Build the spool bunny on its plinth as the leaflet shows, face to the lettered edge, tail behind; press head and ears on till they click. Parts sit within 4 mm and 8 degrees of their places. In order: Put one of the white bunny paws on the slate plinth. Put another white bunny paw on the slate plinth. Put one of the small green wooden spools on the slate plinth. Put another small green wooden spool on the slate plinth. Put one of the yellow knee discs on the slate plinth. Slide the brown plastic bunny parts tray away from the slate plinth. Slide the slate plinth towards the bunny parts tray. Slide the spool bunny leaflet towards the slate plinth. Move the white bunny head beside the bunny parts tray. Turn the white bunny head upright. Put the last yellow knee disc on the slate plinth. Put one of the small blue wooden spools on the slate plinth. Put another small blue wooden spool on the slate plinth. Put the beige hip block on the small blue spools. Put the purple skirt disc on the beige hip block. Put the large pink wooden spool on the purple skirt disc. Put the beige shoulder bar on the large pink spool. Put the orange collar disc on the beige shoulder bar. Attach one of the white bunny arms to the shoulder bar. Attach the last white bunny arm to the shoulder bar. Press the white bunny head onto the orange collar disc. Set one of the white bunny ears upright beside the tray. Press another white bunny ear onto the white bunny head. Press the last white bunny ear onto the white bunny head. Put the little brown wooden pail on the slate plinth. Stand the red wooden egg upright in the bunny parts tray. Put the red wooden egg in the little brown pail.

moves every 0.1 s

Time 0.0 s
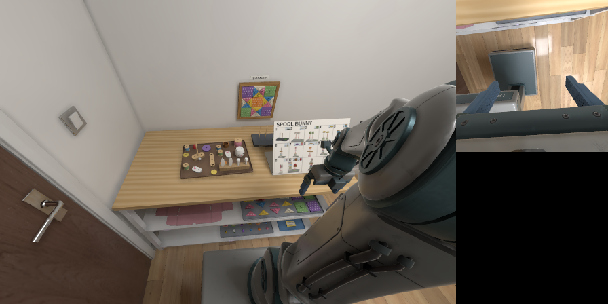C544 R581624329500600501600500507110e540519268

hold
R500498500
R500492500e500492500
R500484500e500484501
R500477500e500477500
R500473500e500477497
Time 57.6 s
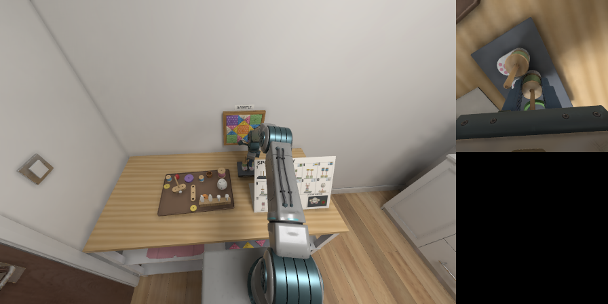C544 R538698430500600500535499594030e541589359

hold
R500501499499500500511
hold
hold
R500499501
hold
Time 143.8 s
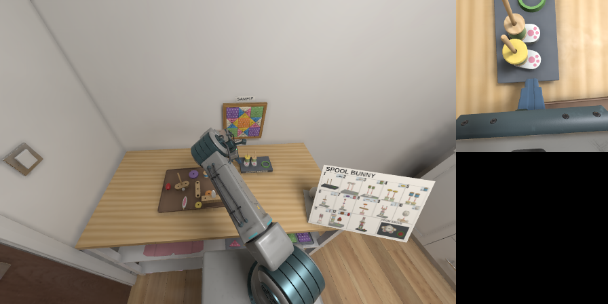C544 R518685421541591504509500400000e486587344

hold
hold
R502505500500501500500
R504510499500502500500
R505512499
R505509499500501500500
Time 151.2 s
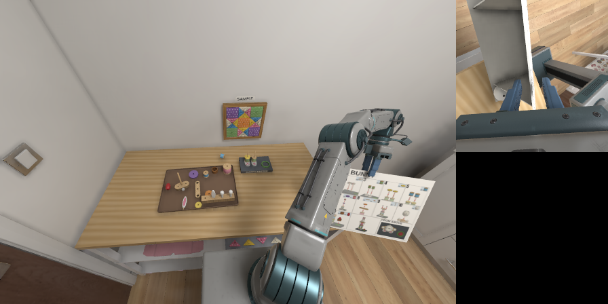C544 R648634357489587451483450415034e581572340

R498517490
R498514492
R499508495
hold
hold
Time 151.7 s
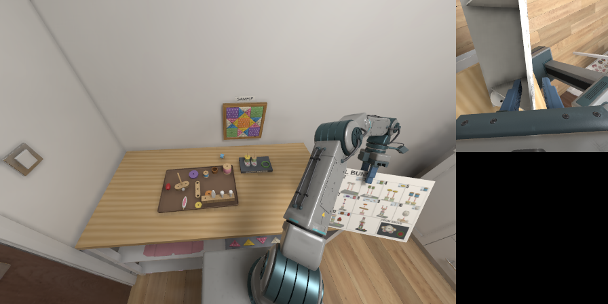C544 R647640354490587451483450415034e578572341

R500500500500500500466
hold
hold
hold
hold
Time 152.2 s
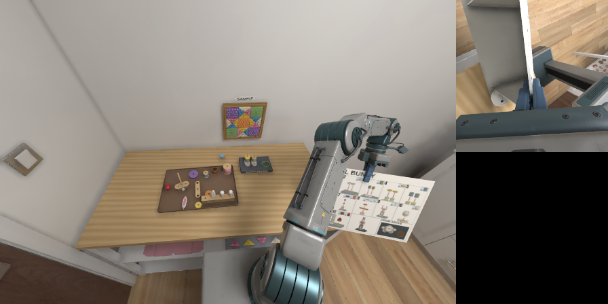C544 R647640354490587452483451415003e578572341

hold
R498498500499500500500
R495498500
R492497501
R490496502
R487497503499499500500
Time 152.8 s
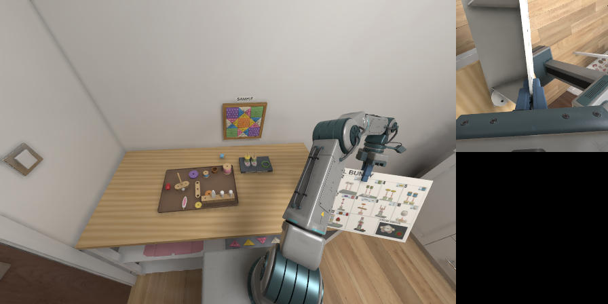C544 R645640354490587451483450415003e576570341

R484498503499498500500
R482498504
R482497505500498500500
R482498505500498500500
R481499504499497500500
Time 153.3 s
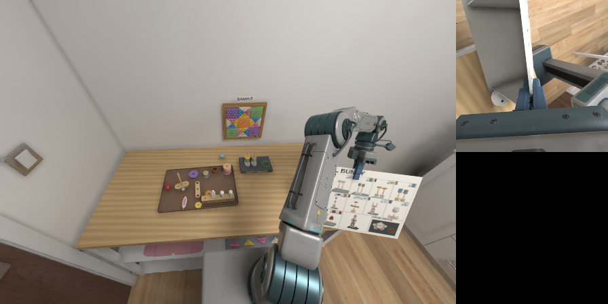C544 R636639356492587451485450415003e569566342

R481498504
R481498505499498501500
R482498506500498501500
R482499506500497500500
R482499506
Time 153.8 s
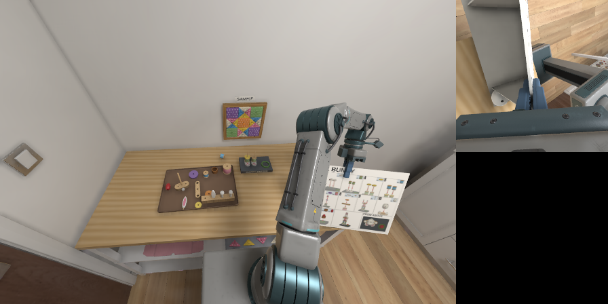C544 R627639359493587450489450414003e561562342

R482499506499498500500
R483499507499498500500
R483499507500497500500
R483499508
R483498508500498501500
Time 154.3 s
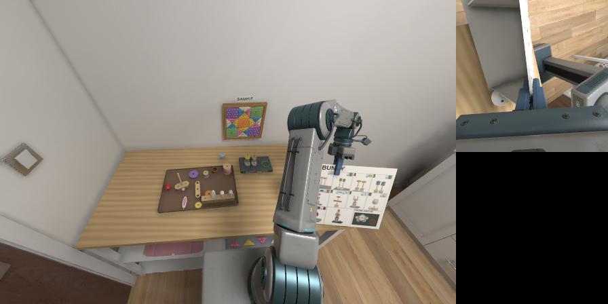C544 R619639362496587450492450414003e555559342

R483499509499498500500
R483499510499497500500
R483499510
R484498510500498500500
R485499510500498500500
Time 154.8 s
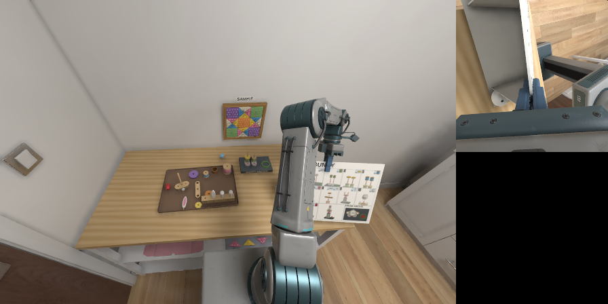C544 R610639367497586450495450414003e549558343

R484499509500497500500
R484499509
R484499510499498500500
R484499510499498500500
R484499510499497500500
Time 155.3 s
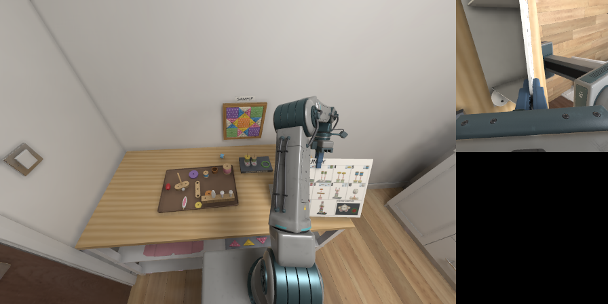C544 R602639372499586450499450414003e545558344

R484498510
R484499510500498500500
R484500510500498500500
R484499510500497500500
R484498510
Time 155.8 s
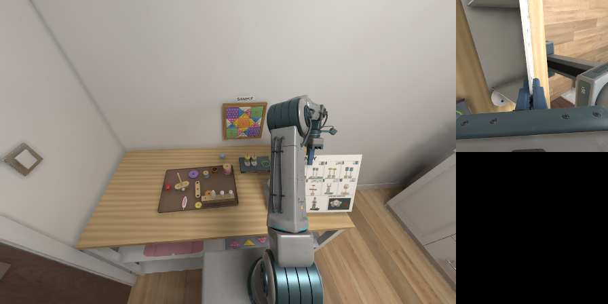C544 R594639377501587450502450413003e540558344

R484499510499498500500
R485499510499498500500
R484499510500497500500
R485499510
R485499509500498500500
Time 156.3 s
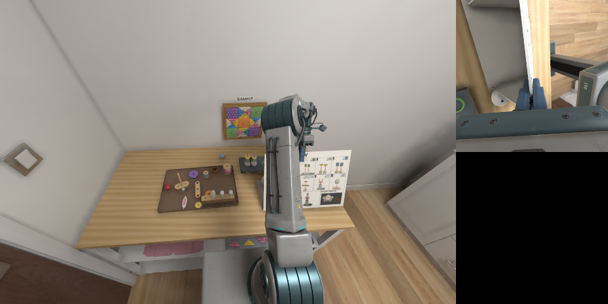C544 R587639382503587450506450414003e536559345

R488500507
R491501504
R494501502
R496500502
R497500502
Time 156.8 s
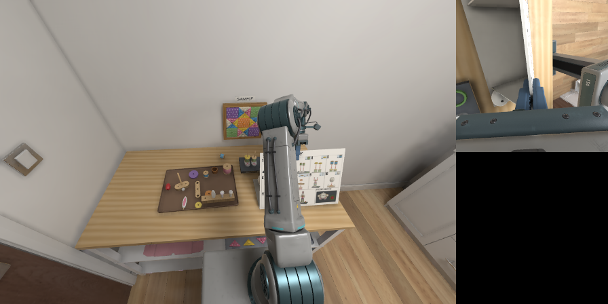C544 R582640385504587450507450414003e534560345

hold
R499499500
hold
hold
hold
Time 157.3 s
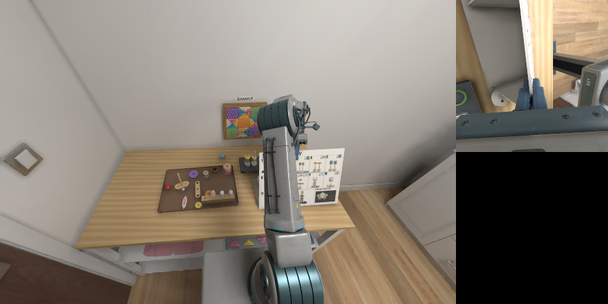C544 R581640385504587450507450414003e534560345

R500500499500500500527
hold
hold
hold
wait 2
R500494503
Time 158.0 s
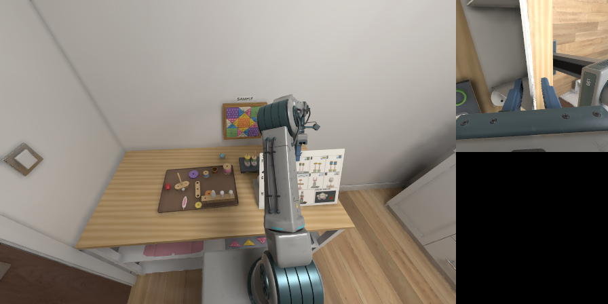C544 R581640385504587450507450414030e534560345

R500488507
R500482511
R499478513
R499476514
R498478513
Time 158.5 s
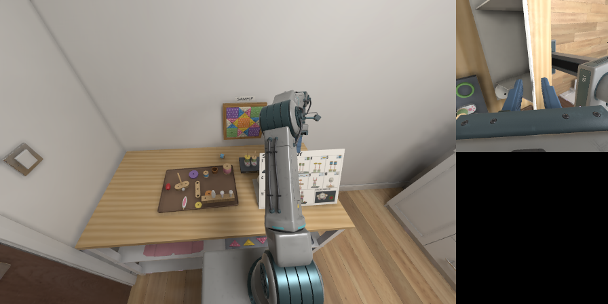C544 R581630391504587450507450414030e536560346

R493485508502500498500
R487491503504500494500
R478493499507499490500
R471492498509499488540
R466491498511499486540e455475472
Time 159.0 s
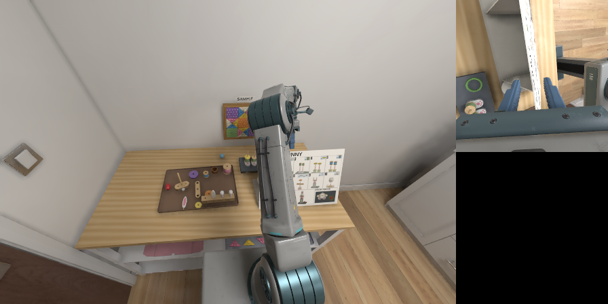C544 R571625392516590459501459409053e527554340

R464489498512498484540
R462488498512497484512
R462488498512496484500
R463488498511496484500
R463488498511496484500
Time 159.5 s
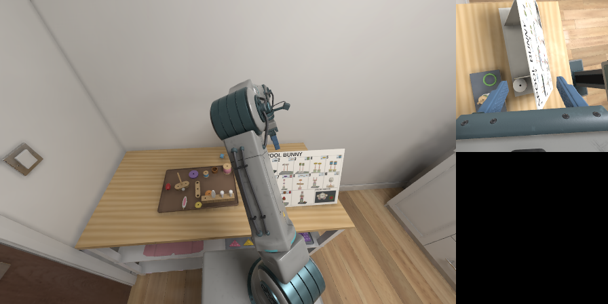C544 R553620391542588480497479402080e505544324

R463489499511495483500
R463492498511494483500
R462500498510494484500
R463510498509494485500
R470528499507495487500
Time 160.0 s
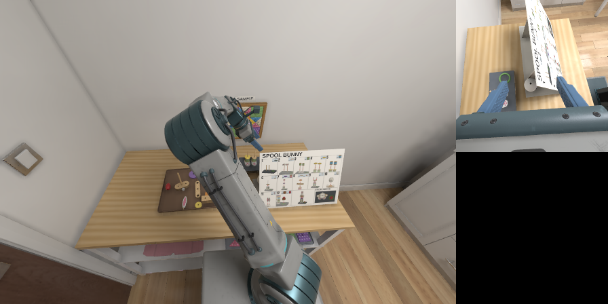C544 R534620390566575500503496400080e487544310

R479544499505496490500
R490556499
R497559499501499498500
R501559499
R500559499
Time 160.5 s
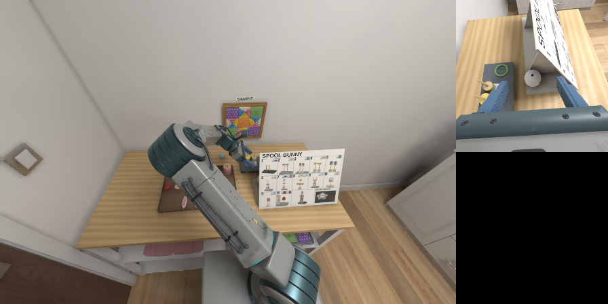C544 R530648389571570504506500400080e473559314

R500556500
R501552500
R501539500
R500526500
R499514500
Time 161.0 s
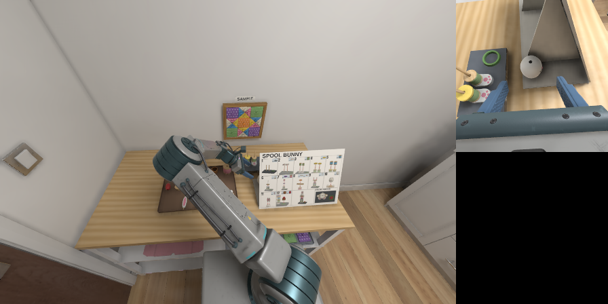C544 R530668389571570504506500400080e469573321

R500509500
R500504500
hold
hold
R503503501500503501500
R507507503500506501500
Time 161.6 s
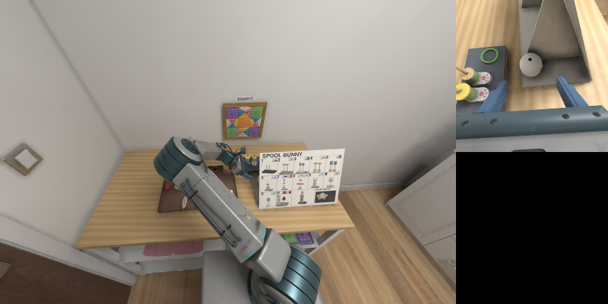C544 R530670389571571503505500400080e469574322

R513512505500510500500
R515515506500513500500
R518517505500514500500
R520519505500513500500
R520520501500508500500
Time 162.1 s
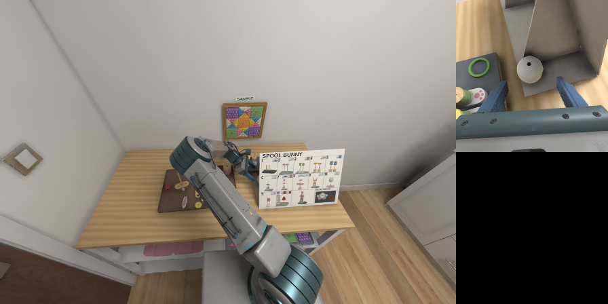C544 R537676392570571490486500401080e474583333

R519520499500504500500
R519519496
R518518496
R515515497
R512512498
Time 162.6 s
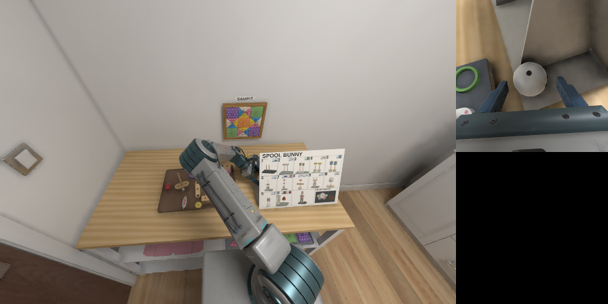C544 R546686391569570486480499402080e477589338

R510509498
R508508498
R505505499
R502502499
hold
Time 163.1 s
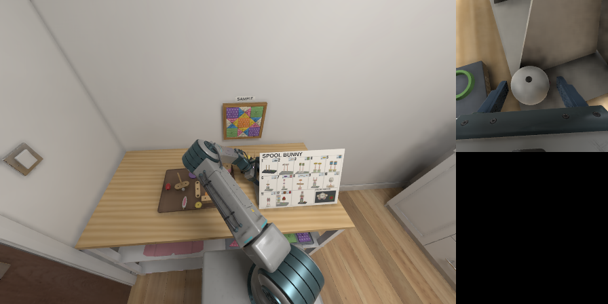C544 R550690390569571486481500402080e479592340

R500500500500501500460
R500500500500501500460
R500500500500500500460
R500500500500500500490
R500500500500500500490
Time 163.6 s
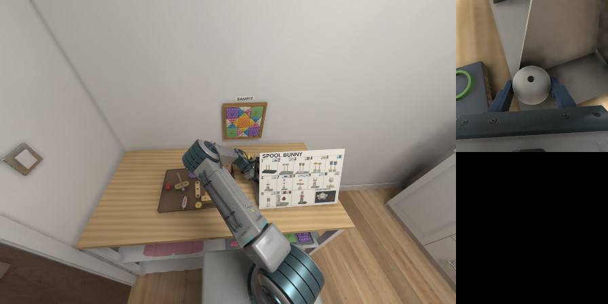C544 R550690390569571486480500402059e479592340

R500500500500500500490
hold
hold
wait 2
R498492501
R494483502
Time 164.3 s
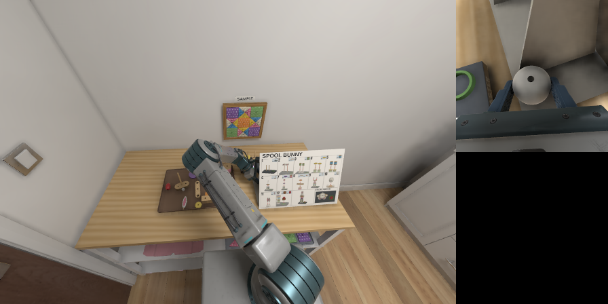C544 R550688390569571486480500402059e479591340

R484473503
R475469505
R468466507
R466466507500500500500
R463467507500500501500
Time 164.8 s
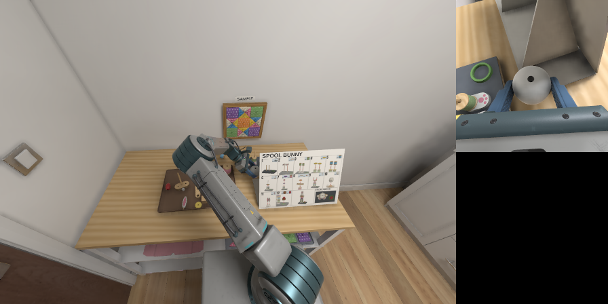C544 R538674393569571486480500402059e475582333

R461469505501499503500
R456477500501497508500
R452486494502495514500
R452496489503494518500
R454501487503494519500
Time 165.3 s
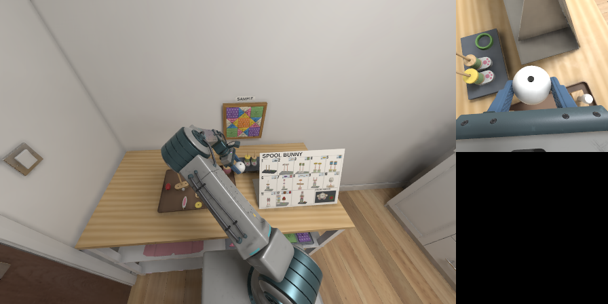C544 R513665391554584493487500401059e474568324

R456504487502494519500
R455504487501494520500
R455504486501494520500
R455503486501494520500
R456503486500494520500
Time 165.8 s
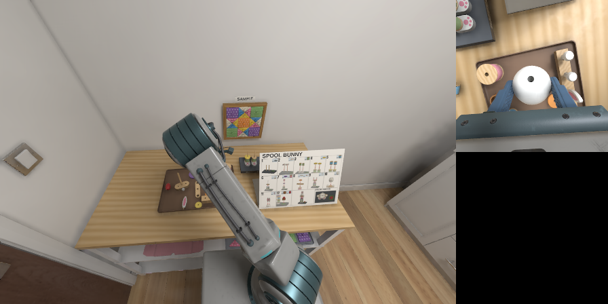C544 R493666385527596499497500400059e480555318

R456502486500494520500
R455502486499494520500
R455501485499494520500
R455501485499494520500
R455501484498494520500
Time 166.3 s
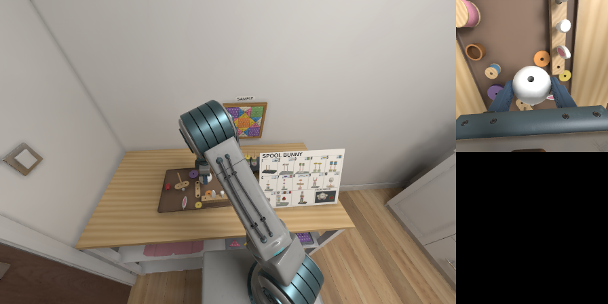C544 R471667378494600500508500400059e490547318

R455501484497493520500
R455501484497493520500
R455501485497494520500
R455500484496494520500
R455500484496494520500
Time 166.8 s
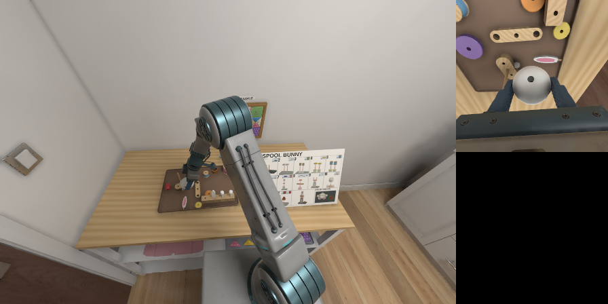C544 R446668369459591491521500402059e499548325

R456500484495494520500
R456505483495494520500
R458512484495494519500
R465525486495495516500
R474535490496496512500
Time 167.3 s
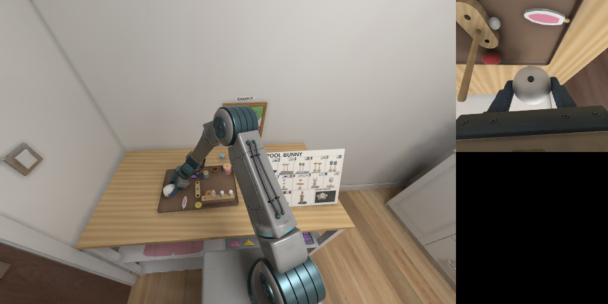C544 R426674361436574480531500405059e505559339

R486535494497498507500
R495527498499499503500
R500516499
R500509500
R500504500
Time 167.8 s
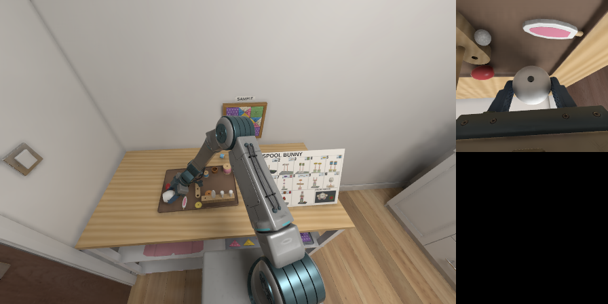C544 R423684360433571478532500405059e505571346

hold
hold
hold
R502503500
R502506501
R502508501
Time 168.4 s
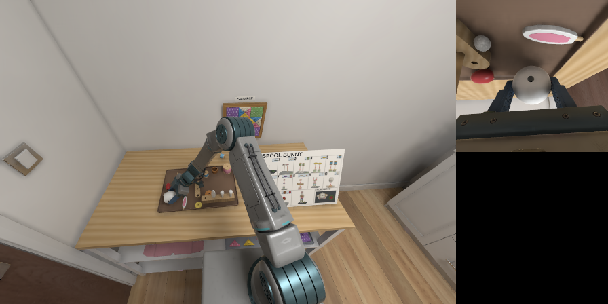C544 R424686360433571478532500405059e505572347

R501507500
R501506500
R500504500
R500503500
hold
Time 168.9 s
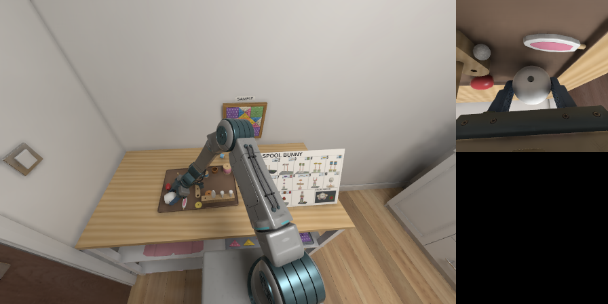C544 R424688360433571478532500405059e505575348

hold
hold
R500499500500500501510
hold
hold
hold
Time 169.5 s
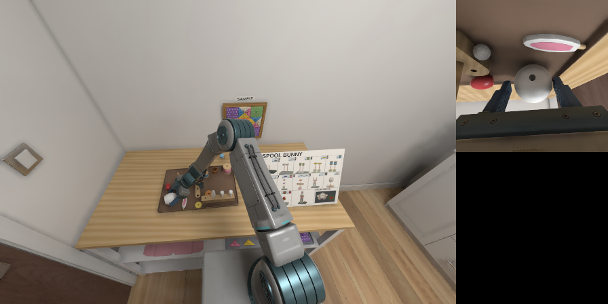C544 R424688361433570478532500405069e506575349

hold
hold
hold
hold
R500501500501500497500
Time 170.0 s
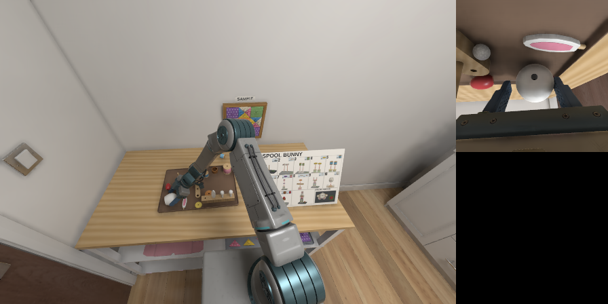C544 R424688360433571478532500405069e506575349

R501502500502500493500
R500502500504500488500
R501502500505500485500
R501501500506500483500
R502502501506500482500
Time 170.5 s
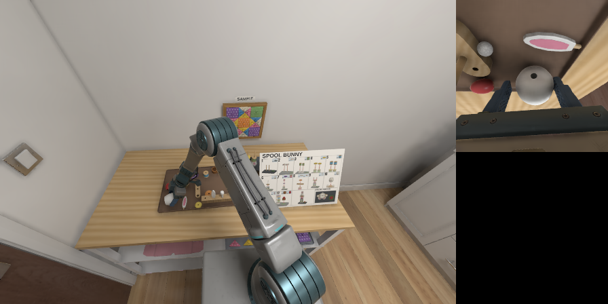C544 R424689360448584482532500405069e492568339

R502502501506500481500
R502502501507500481500
R501502501507500480500
R501501501507500480500
R501501501507500480500
